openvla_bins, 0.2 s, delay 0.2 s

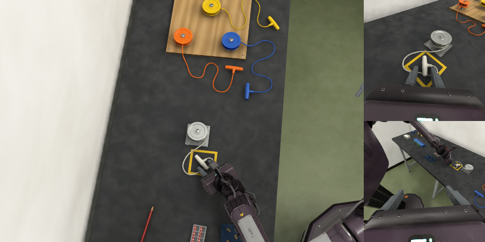R 571 -46 1673, -51 77 37, -73 -62 29, 110. L 81 157 1932, -40 -31 86, 83 -53 19, 32. Camera 1854, -5 -40 -91

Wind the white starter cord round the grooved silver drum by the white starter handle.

128 128 128 128 128 128 255 129 126 118 128 128 128 75
